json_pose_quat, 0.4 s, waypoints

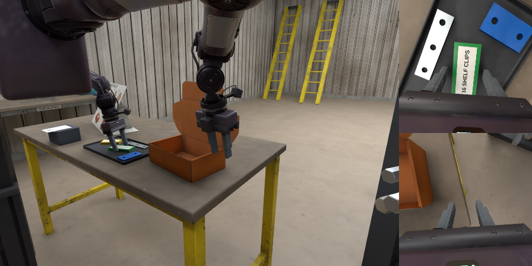R 390 -289 942, 21 0 -98, 1 -100 0, 40. L 351 293 825, 12 -20 -97, -86 -51 0, 68. Base. Camera -81 -719 1181, 65 71 -28, 74 -68 -2
{"right": {"position": [0.390, -0.289, 0.942], "rotation": [0.000, 0.995, 0.006, 0.105], "gripper": 0.040}, "left": {"position": [0.351, 0.293, 0.825], "rotation": [0.057, 0.863, -0.492, 0.102], "gripper": 0.068}, "base": [0.000, 0.000, 0.000]}

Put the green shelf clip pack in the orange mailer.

{"right": {"position": [0.390, -0.290, 0.942]}, "left": {"position": [0.351, 0.293, 0.819], "rotation": [0.057, 0.862, -0.492, 0.102], "gripper": 0.041}}
